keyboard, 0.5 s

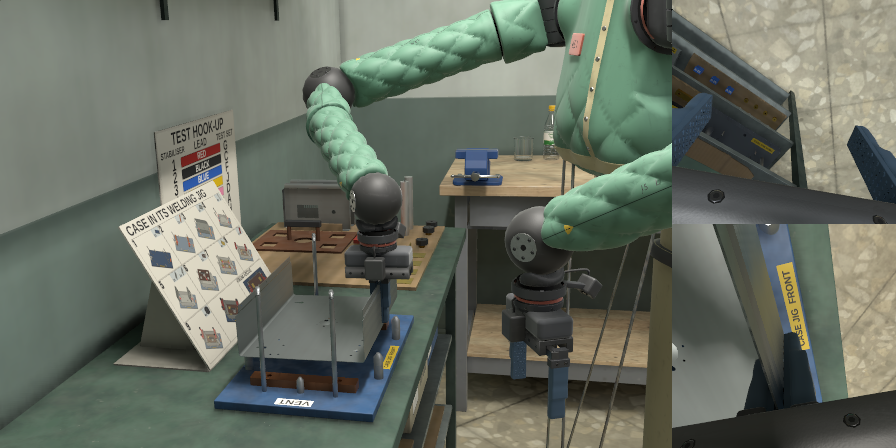R 60 486 1271, 2 100 0, 97 -2 -24, 3. L 253 482 961, 0 100 0, 18 0 -98, 110. Base. Camera 583, -1 24 97, 100 4 0

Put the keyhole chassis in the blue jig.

R> f8 w1 j1 x3
